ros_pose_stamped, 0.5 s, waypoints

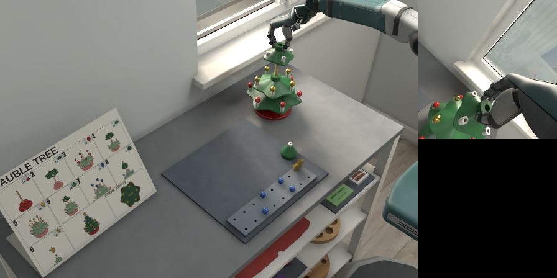R 702 3 277, 0 0 -100, 100 -2 0, 24, tips 15 25 124, 24 62 125, 6 66 125. Camera -146 1190 1195, 52 -52 -68, -71 -71 0
pose: {position: {x: 0.7022, y: 0.0027, z: 0.2773}, orientation: {x: 0.712, y: 0.702, z: -0.001, w: 0.001}}
gripper: {position: 0.0242}
thumb: {thumb_x: 0.0150, thumb_y: 0.0248, thumb_z: 0.1242}
index: {index_x: 0.0239, index_y: 0.0616, index_z: 0.1250}
middle: {middle_x: 0.0059, middle_y: 0.0665, middle_z: 0.1254}

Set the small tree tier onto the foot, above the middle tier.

pose: {position: {x: 0.7027, y: 0.0059, z: 0.2521}, orientation: {x: 0.699, y: 0.715, z: -0.008, w: 0.008}}
gripper: {position: 0.0096}
thumb: {thumb_x: 0.0158, thumb_y: 0.0459, thumb_z: 0.1182}
index: {index_x: 0.0219, index_y: 0.0526, index_z: 0.1224}
middle: {middle_x: 0.0057, middle_y: 0.0545, middle_z: 0.1205}
